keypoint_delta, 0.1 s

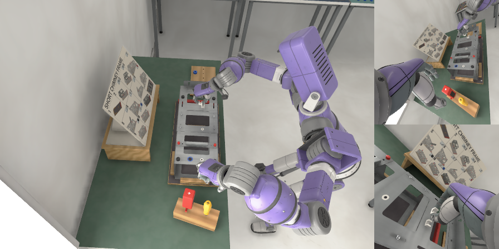R 96 994 932, 2 98 19, -100 1 9, 4, tips 15 34 124, 15 62 125, 7 44 63, -10 42 56. L 104 818 411, 0 100 0, 64 0 -77, 60, tips 15 -9 124, 24 -84 125, 6 -84 125, -10 -40 66. Base. Camera 1211, 2 78 62, 100 -3 0

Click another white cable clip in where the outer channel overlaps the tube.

R504505449496499500505499499t501512496i502487496m500500500r500500500 L500500500503500497497500504t500500500i500500500m500500500r500500500 B500500500
